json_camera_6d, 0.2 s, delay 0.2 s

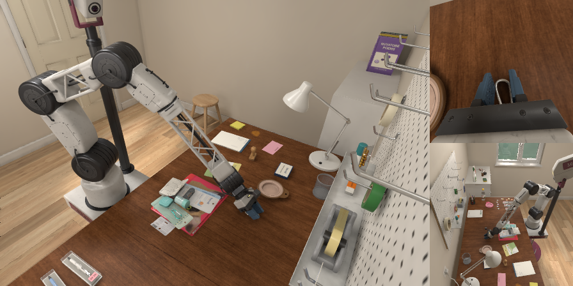R 184 307 1089, 62 78 2, -57 47 -67, 29. Camera 901, 1 -81 -58
{"arm": {"position": [0.184, 0.307, 1.089], "rotation": [0.539, -0.407, -0.738, -0.568, 0.471, -0.675], "gripper": 0.029}}

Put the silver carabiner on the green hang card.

{"arm": {"position": [0.165, 0.249, 1.087], "rotation": [0.546, -0.417, -0.727, -0.546, 0.480, -0.686], "gripper": 0.025}}
